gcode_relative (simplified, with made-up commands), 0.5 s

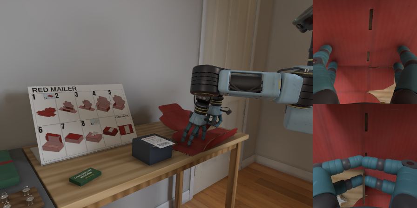R 472 -93 31, 5 0 -100, 4 100 0, 0, tips 19 -7 106, 19 3 103, -19 5 104, -19 -8 105. L 480 106 20, 18 3 -98, 3 100 4, 112, tips 18 65 131, 19 -66 130, -19 -63 132, -19 66 131. Base. Camera 11 989 361, 62 -77 -18, -78 -63 4

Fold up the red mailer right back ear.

T1 G91 G1 X-17.0 Y12.7 Z-26.3 A-0.1 B-3.4 C-0.1 S0.0
T2 G91 G1 X0.0 Y0.0 Z0.0 A0.1 B-0.2 C0.0 S100.4
